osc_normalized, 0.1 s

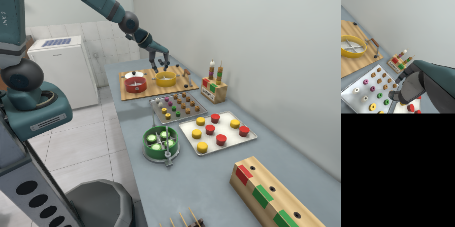R 535 -167 1074, 1 -4 -100, 95 -32 2, 14, tips 15 26 124, 15 67 125, 6 43 74. Base. Camera 38 -767 1382, 55 60 -58, 73 -69 -2

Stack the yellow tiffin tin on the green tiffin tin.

[0.107, 0.102, 0.001, -0.011, -0.006, 0.098, 0.72, 0.000, 0.000, 0.000, 0.000, 0.000, 0.000, 0.000, 0.000, 0.000, 0.000, 0.000, 0.000]
